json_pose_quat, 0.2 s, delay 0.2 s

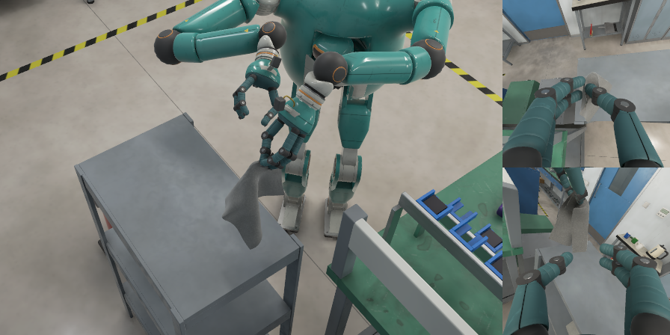R 536 -189 1140, 96 -3 -27, 10 -88 47, 39, tips 0 -29 145, 12 28 146, -12 28 146. L 694 -135 1175, 61 -46 -64, -72 -67 -19, 0, tips 0 6 147, 12 -9 148, -12 -12 146. Camera 1505 -39 2152, -62 -10 -78, -17 99 1
{"right": {"position": [0.536, -0.189, 1.140], "rotation": [0.161, 0.775, 0.185, 0.582], "gripper": 0.039, "thumb": [0.000, -0.029, 0.145], "index": [0.012, 0.028, 0.146], "middle": [-0.012, 0.028, 0.146]}, "left": {"position": [0.694, -0.135, 1.175], "rotation": [0.083, 0.815, -0.397, 0.414], "gripper": 0.000, "thumb": [0.000, 0.006, 0.147], "index": [0.012, -0.009, 0.148], "middle": [-0.012, -0.012, 0.146]}}

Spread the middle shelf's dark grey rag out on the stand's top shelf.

{"right": {"position": [0.544, -0.137, 1.066], "rotation": [0.173, 0.749, 0.035, 0.639], "gripper": 0.040, "index": [0.012, 0.028, 0.147], "middle": [-0.012, 0.028, 0.147]}, "left": {"position": [0.697, -0.136, 1.177], "rotation": [0.080, 0.814, -0.398, 0.416], "thumb": [0.000, -0.014, 0.136], "index": [0.012, 0.008, 0.141], "middle": [-0.012, 0.000, 0.142]}}
